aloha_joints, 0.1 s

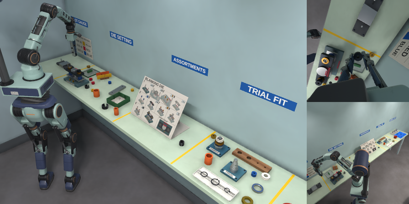R joints 20 43 17 82 -14 57 -90, 603 -82 180, 1 0 -100, 100 2 1, 31. Torso joints 420. Base. Camera -1578 -991 1089, 84 8 -53, 10 -100 0
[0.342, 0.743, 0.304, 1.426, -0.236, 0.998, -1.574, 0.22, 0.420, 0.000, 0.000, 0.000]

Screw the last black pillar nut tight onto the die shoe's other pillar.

[0.425, 0.663, 0.383, 1.591, -0.281, 0.943, -1.842, 0.00, 0.420, 0.000, 0.000, 0.000]
